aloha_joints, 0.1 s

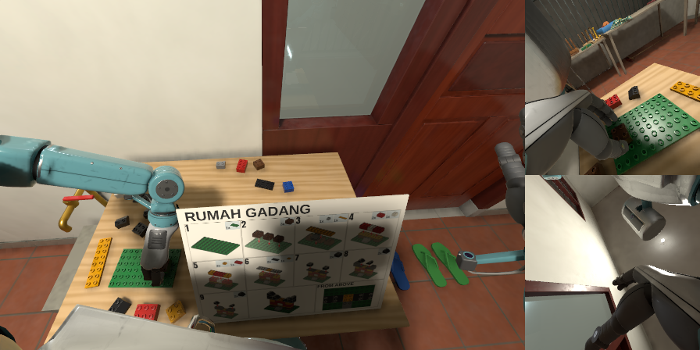R joints -11 15 23 140 -30 39 30, 377 -242 430, 90 21 38, -43 54 72, 96, tips 15 -12 123, 21 106 124, 4 106 125. L joints 88 53 -120 115 101 -80 -105, 260 291 45, -4 23 -97, 98 22 1, 40, tips 15 -20 124, 21 -74 125, 4 -75 125. Torso joints 278. Base. Head 10 52. Camera 154 12 584, 61 10 -78, 17 -99 0
[1.544, 0.918, -2.093, 2.000, 1.763, -1.393, -1.840, 0.41, 0.015, -0.020, 0.124, 0.021, -0.074, 0.125, 0.004, -0.075, 0.125, -0.188, 0.262, 0.396, 2.450, -0.518, 0.684, 0.526, 1.00, 0.015, -0.012, 0.123, 0.021, 0.106, 0.124, 0.004, 0.106, 0.125, 0.278, 0.000, 0.000, 0.000, 0.166, 0.899]

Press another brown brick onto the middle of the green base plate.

[1.600, 0.979, -2.042, 2.039, 1.823, -1.405, -1.767, 0.51, 0.015, -0.014, 0.124, 0.021, -0.080, 0.125, 0.004, -0.080, 0.125, -0.188, 0.262, 0.396, 2.449, -0.518, 0.684, 0.526, 1.00, 0.015, -0.012, 0.123, 0.021, 0.106, 0.124, 0.004, 0.106, 0.125, 0.278, 0.000, 0.000, 0.000, 0.166, 0.899]
